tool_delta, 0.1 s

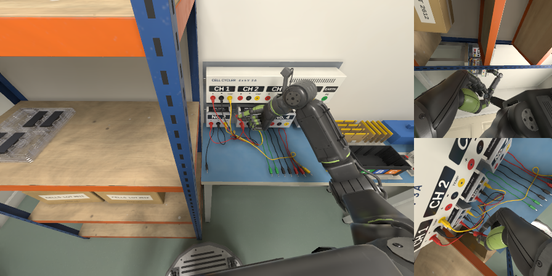R 134 404 459, -86 43 27, 50 83 26, 0, tips 16 37 124, 16 58 126, 6 45 63, -10 43 56, -22 42 51. L -218 563 -60, 75 -66 5, -7 -15 -99, 10, tips 15 -34 125, 21 -59 126, 4 -59 126, -13 -60 122, -28 -62 109. Base. Head -9 49. Camera 610, 0 75 66, 100 0 0

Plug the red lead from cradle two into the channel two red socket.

R523500495509528527500t503514496i502485495m500500501r500499500l501500500 L500500500500500500499t500500500m500500500r500500500l500500500 B500500500
